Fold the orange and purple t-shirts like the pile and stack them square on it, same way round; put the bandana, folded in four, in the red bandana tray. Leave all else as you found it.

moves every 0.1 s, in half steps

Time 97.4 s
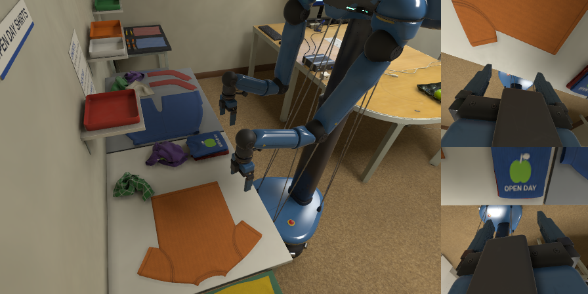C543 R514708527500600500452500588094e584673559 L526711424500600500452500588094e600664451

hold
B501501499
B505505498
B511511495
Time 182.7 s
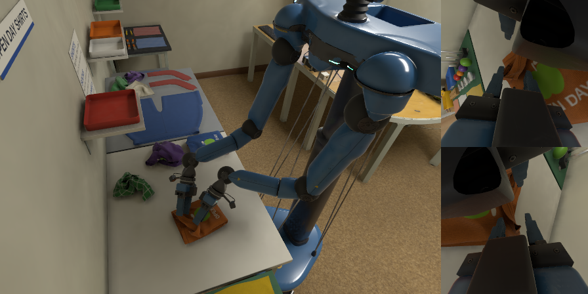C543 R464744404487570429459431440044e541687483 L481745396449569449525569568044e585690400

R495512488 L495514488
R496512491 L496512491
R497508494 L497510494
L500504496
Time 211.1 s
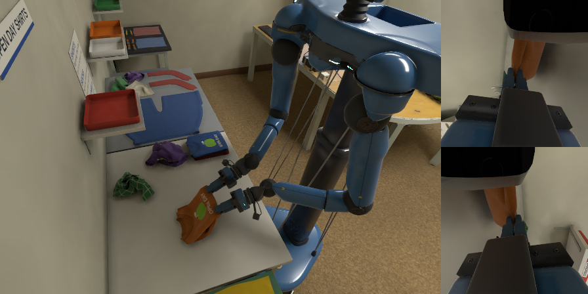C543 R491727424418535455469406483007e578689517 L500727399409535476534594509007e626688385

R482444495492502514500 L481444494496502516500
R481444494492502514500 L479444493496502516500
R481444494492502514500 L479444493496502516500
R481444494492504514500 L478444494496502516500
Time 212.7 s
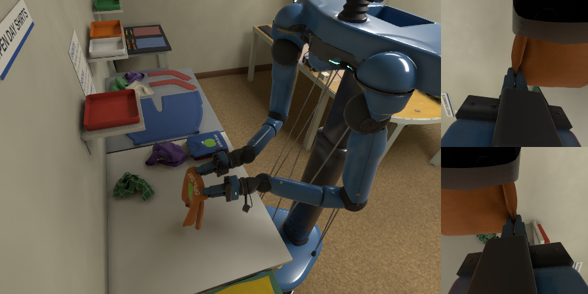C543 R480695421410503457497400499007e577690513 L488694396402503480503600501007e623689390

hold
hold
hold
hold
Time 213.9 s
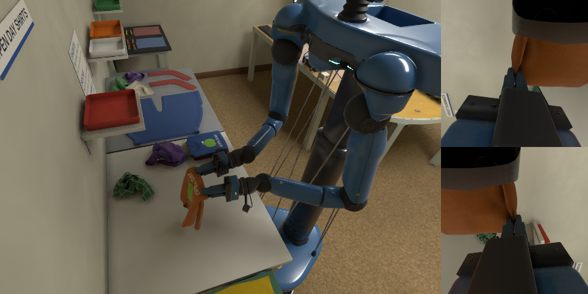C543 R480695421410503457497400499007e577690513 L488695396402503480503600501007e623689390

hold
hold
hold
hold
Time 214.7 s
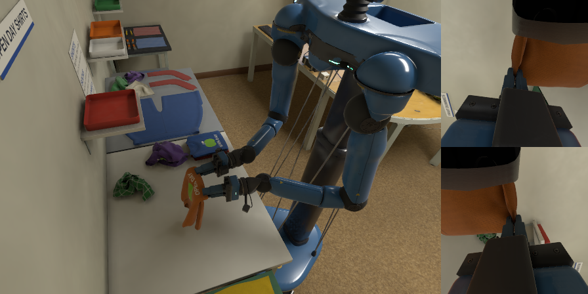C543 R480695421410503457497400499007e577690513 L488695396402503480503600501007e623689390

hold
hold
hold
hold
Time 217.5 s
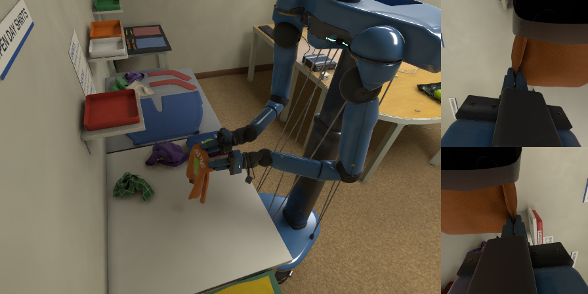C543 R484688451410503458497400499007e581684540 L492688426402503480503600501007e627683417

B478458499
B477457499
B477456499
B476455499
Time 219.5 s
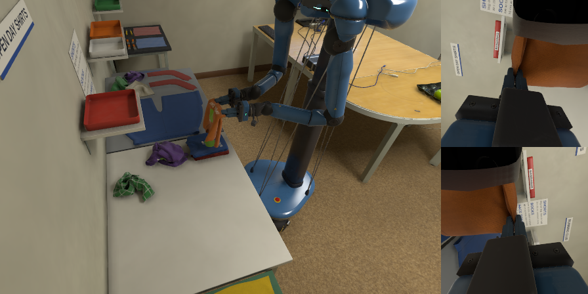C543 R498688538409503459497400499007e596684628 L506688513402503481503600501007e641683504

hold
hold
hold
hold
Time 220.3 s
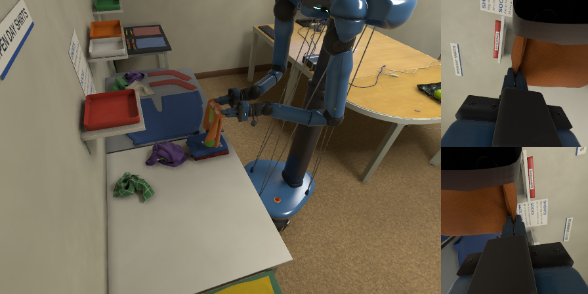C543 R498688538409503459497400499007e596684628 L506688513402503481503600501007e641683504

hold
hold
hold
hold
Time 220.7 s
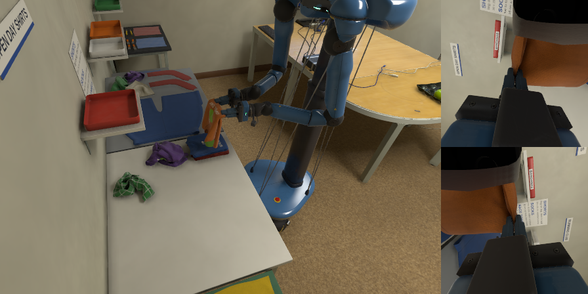C543 R498688537409503459497400499007e596684628 L506688512402503481503600501007e641683504

hold
hold
hold
hold
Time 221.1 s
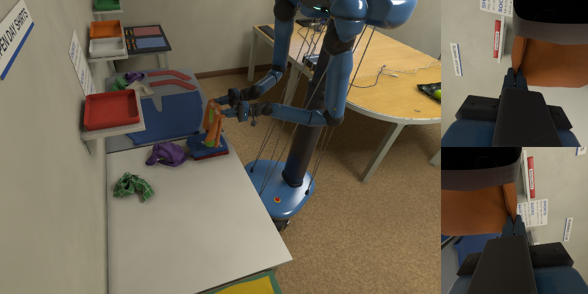C543 R498688537409503459497400499007e596684628 L506688512402503481503600501007e641683504

hold
hold
hold
R480500495 L480500495
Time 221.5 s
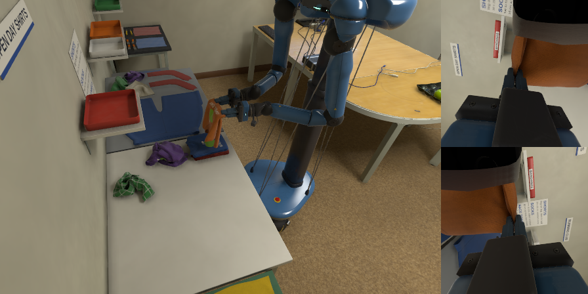C543 R497688537409503459497400499007e596684628 L505688512402503481503600501007e641683504

R456500489500498500500 L458500490
R434502483 L435502484500498500500
R420504480500498500500 L421506481
R420506480500498500500 L421506481500498500500
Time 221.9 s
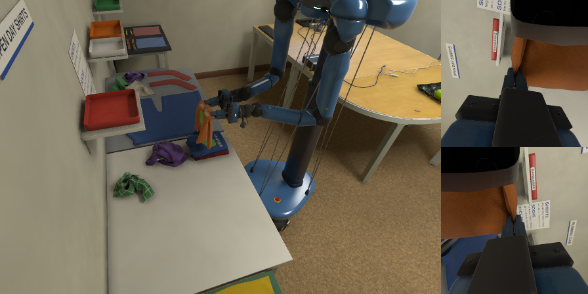C543 R482689534410503457497400499007e591685618 L490689509402503480503600501007e629685508

R427508482500498500500 L430506481500498500500
R438508484500498500500 L441508483
R447508484 L449510485
R453512485 L453514485
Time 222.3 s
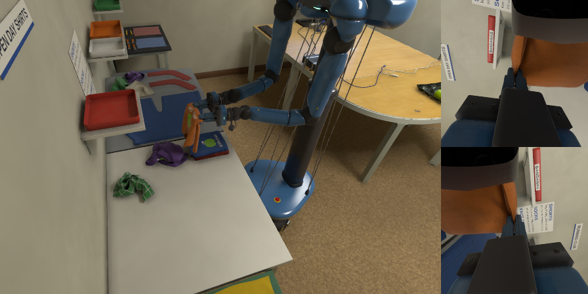C543 R469691530410503456497400499007e583686609 L477691505402503480503600501007e616686510

R458520485 L458520485
R470524488 L471524491
R484526496 L484526496
R499524502 L500526500
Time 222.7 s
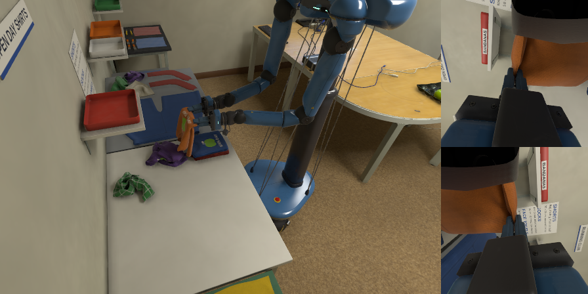C543 R463697528410503456497400499007e577685605 L471697504402503480503600501007e608685510

R511522504 L511522504
R519518506 L519518506
R522516506 L521516507
R527514509501500498500 L527516509501498498500
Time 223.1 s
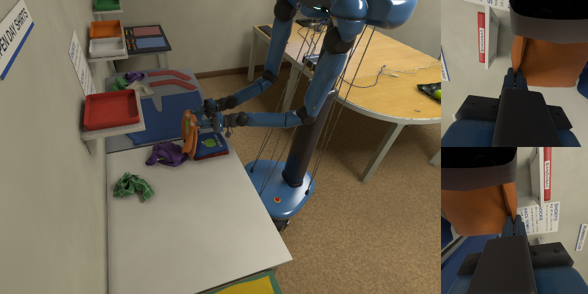C543 R467701529410504456497400499007e579685606 L475701505402503479503600501007e611685510

R533514511 L531514510
R533514511501500498500 L533514511499500497500
R533516511501500498500 L533516511
R533520511501500498500 L534522512502500497500
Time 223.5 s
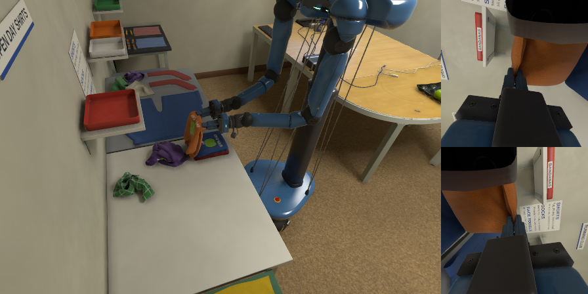C543 R474705532410506456495400497007e584686610 L483705507402506479506600501007e617686510

R533524511502500497500 L533524511502500497500
R532526513 L533528511500500496500
R532528513502500497500 L532530513500500496500
R533532511502500497500 L530530512502500497500
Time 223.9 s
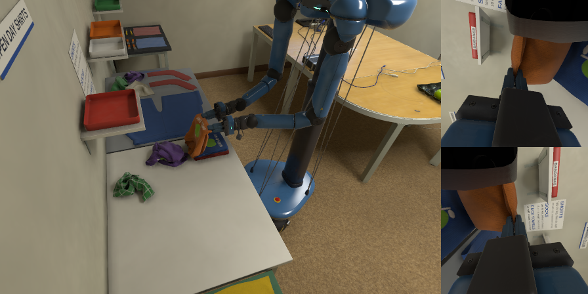C543 R481711535410509457492400496007e588686614 L490712510403509479509600502007e623686509

R531530510502500497500 L528530511502500497500
R529530509502498497500 L529532509500500496500
R526532510503498495500 L529532509500500496500
R526532510503500495500 L529532509500500496500
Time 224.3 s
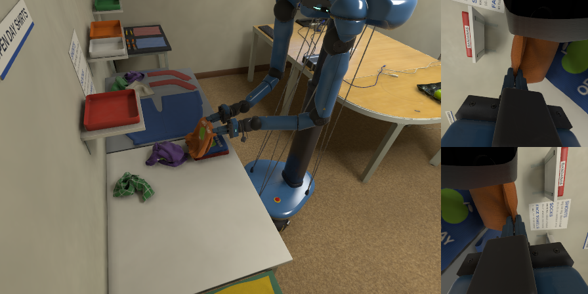C543 R487718537411513456488401494007e591686618 L496718512403512479512599502007e626686508

R529534509 L527534509501500494500
R527534509502500497500 L526534510
R525532509503500495500 L525532509502500497500
R519528506 L519528506502500497500
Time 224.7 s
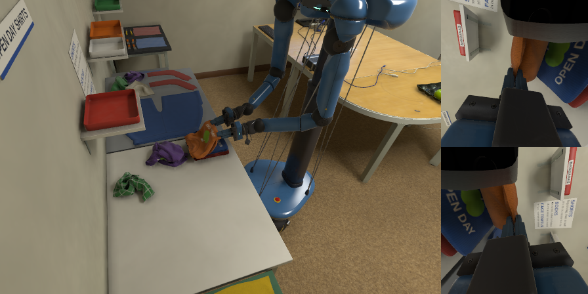C543 R493726539411517457485401492007e593685620 L502726514404516479516599504007e629685507

R513522505501500498500 L513520505500500496500
R505510503501500498500 L508510502
hold
L500500500
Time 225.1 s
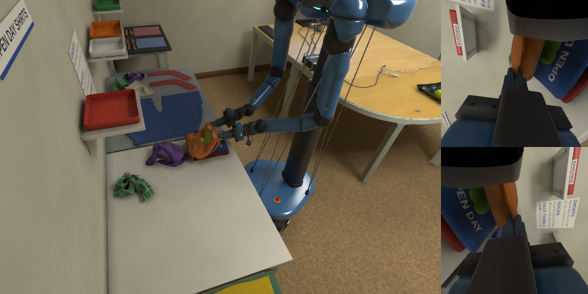C543 R494728539412518457484402492007e593685621 L503728514404518479517598503007e630685506

hold
hold
hold
hold
R501498498
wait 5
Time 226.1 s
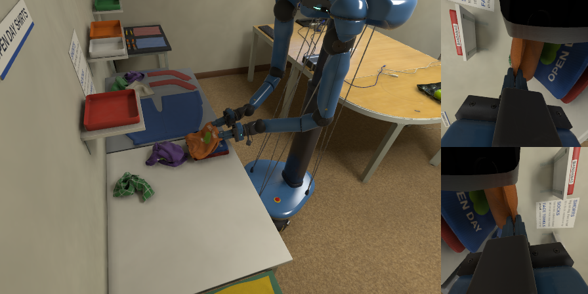C543 R494728539412517457484402492007e593685621 L503728514404518479517598503007e630685506

R503508502 L503508502
R509516505 L509516505
R514524508501500498500 L514522508501502498500
R517528510500500496500 L517528510502502497500
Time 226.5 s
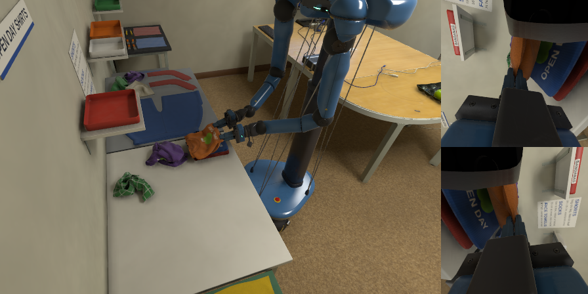C543 R497732540412519457483402492007e593685621 L505732515404519480518598504007e630685506

R517530510 L517530510
R516528509501500498500 L516528509501500498500
R515526506502500497500 L513524505499500497500
R515524506 L513522505499500497500
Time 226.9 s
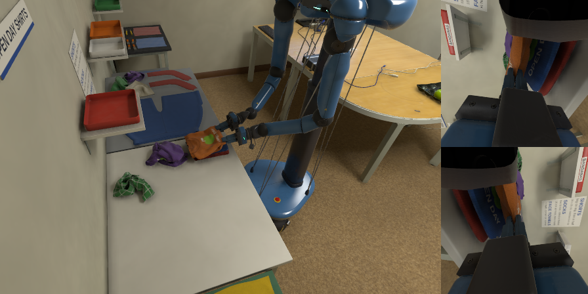C543 R500738542412521457481402491007e593685622 L509738517404520480520598504007e630685506

R512522507501500498500 L513520505501500498500
R511518504 L511520504501500498500
R510516503501500498500 L510518503501500498500
R510514503 L510516503501500498500
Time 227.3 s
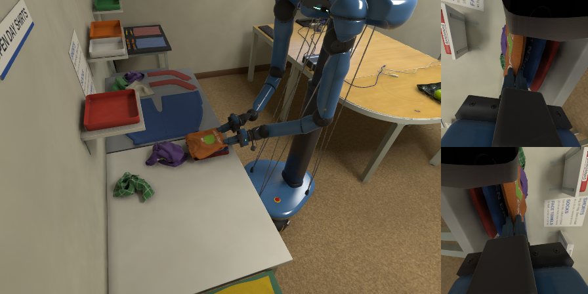C543 R503742543412522457480402491007e593685622 L511742518404522480521598505007e629685505

R506512501501500498500 L505510503
R503508502 L503506502
R502504501
L503502499
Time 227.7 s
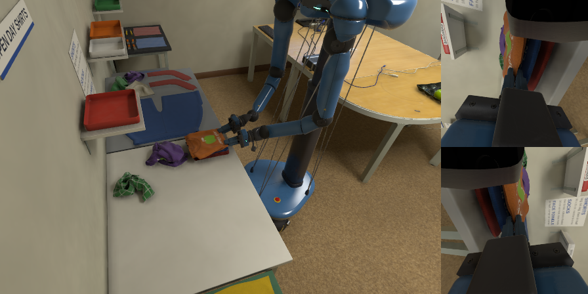C543 R503743543412522457480402490007e593685622 L512743518404522480521598505007e629685505

hold
hold
L500500500501500498500
hold
hold
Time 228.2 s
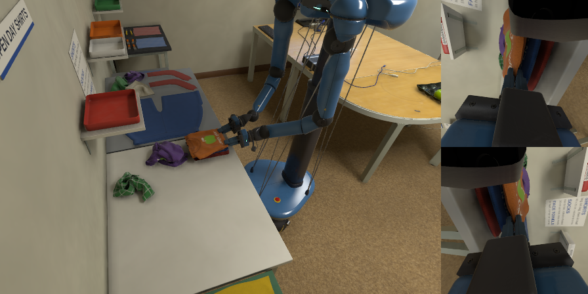C543 R503744543412522457480403490007e593685622 L512743518405522480522597505007e629685505

hold
hold
R500496500500500500519 L500498500500500500519
R500494500 L500496500
R500494500 L500494500498498499500
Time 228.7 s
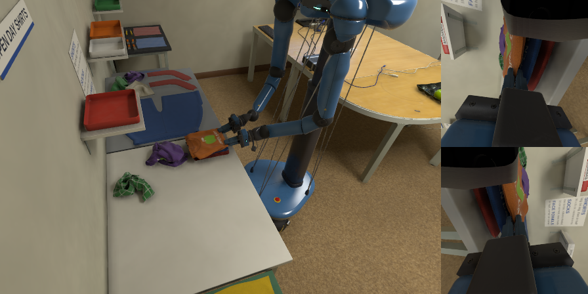C543 R503743543412522457480403491007e593685622 L512743518405522480522597505007e630685505

R502492501 L500492500
R502492501 L500492500
L502498501501500498500
R502498501 L502498501
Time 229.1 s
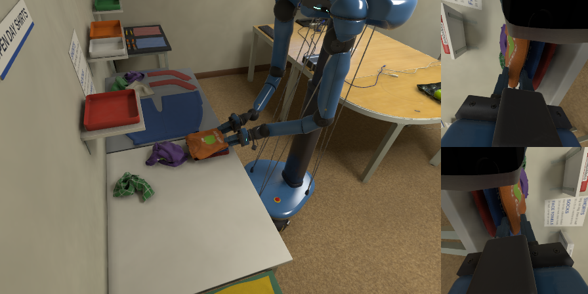C543 R504742543412522457480403491026e593685623 L512742518405523479523597505026e630685505

R505498503 L506498501
R513498505 L514498503
R521500507 L521500507
R527500509 L526500510
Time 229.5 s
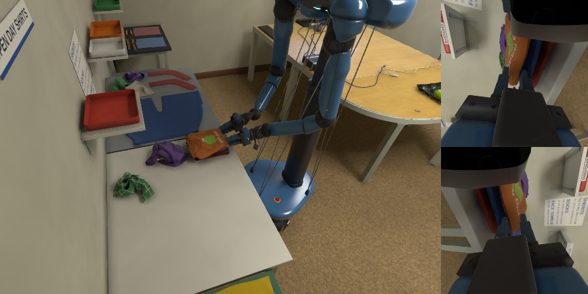C543 R507741544412522457480403490026e594684625 L515741519405523479523597505026e632685504

R531500510 L533500511
R537498512 L537496512
R539494513 L539494513
R534492512 L533494511
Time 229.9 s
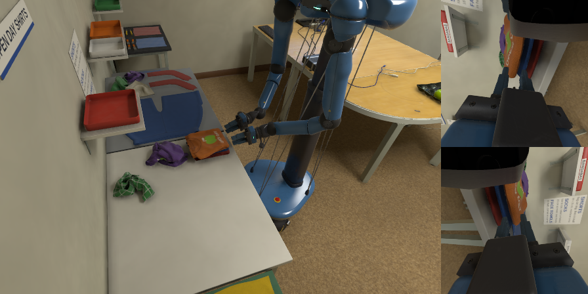C543 R515741547412522457480403490026e595683631 L523741522405523479523597505026e636684499

R526492510 L526494510
R513496505 L515494506
R504500500 L503498502
hold
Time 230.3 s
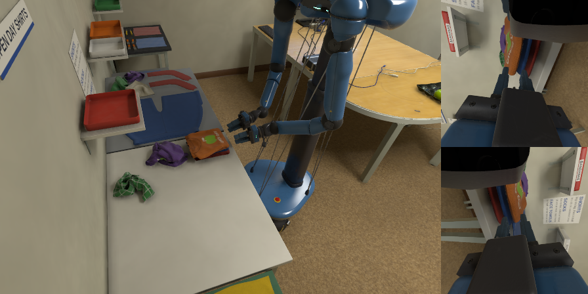C543 R518740548412522457480403490026e595683634 L526740523405523479523597505026e637683497

hold
hold
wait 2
R499494502502500497500 L503490486501498494514
R496490503503502495500 L504482468501498487500
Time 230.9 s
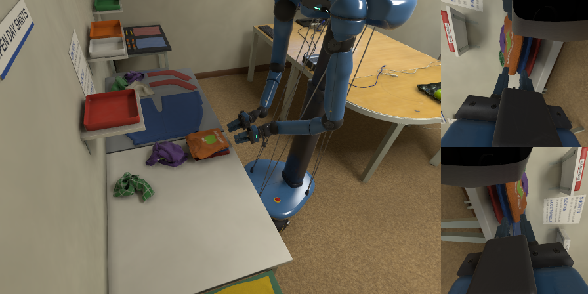C543 R518740548413523457479403490026e595682635 L526739522406525479525597505026e639683496

R495486504505504491500 L503474454502496480500
R496482503506502490500 L502470444505496475500
R496480503506502490500 L497472443506496473500
R495482504505502491500 L493478448506498473500
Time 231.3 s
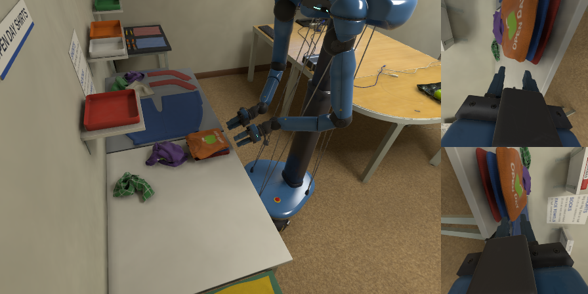C543 R517736549414531460472405487026e597682637 L526734510412542477541591509040e648680499

R493484505505502491500 L484490454507500472500
R494484503505502491500 L473500457507500472500
R495486502503502490500 L464508459510502469500
R494488503503502490500 L456514457514504467500
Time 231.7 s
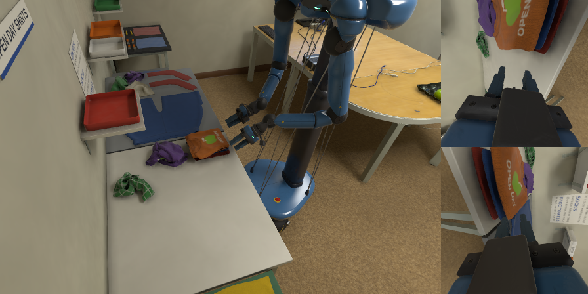C543 R515733549416538462465408484026e599681638 L521733500423561480559579514040e644682508

R494486503504502493500 L448518457516506468500
R495486502504502493500 L445522460516506468500
R495488502504502493500 L440522459516506468500
R495488502504502493500 L439522461514506471500
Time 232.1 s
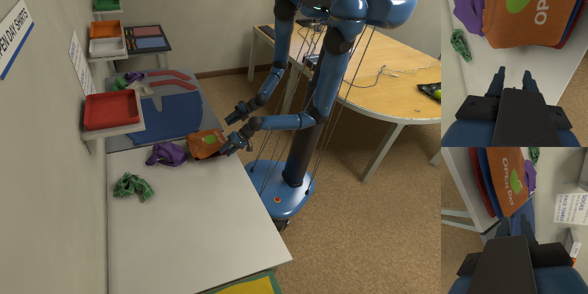C543 R514730550417544465460410482026e600681638 L508737491440580492577560520040e622686510

R495488502502502492500 L443524466511504476500
R494488503502502492500 L447524472510502483500
R494486503504502493500 L452524480506502490500
R494484503505502491500 L458524485
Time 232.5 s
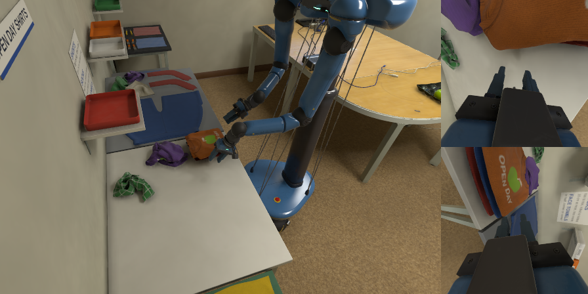C543 R513727551420550467454413481026e600681637 L496743485451587499585548521040e602684505

R494482503503504490500 L460528494501500498500
R494482503503506490500 L461530501
R496486503503504490500 L468524507
R497490501 L477514512
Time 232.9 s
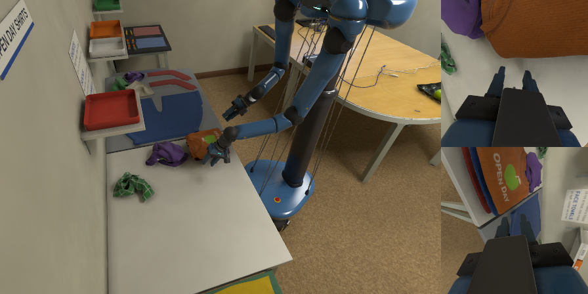C543 R512724551423557471447418480026e600682635 L488749485452588500586547522040e592682503

R496494500501500498500 L487506515
R496494500 L491500516
L496500516
R498496499 L494498515
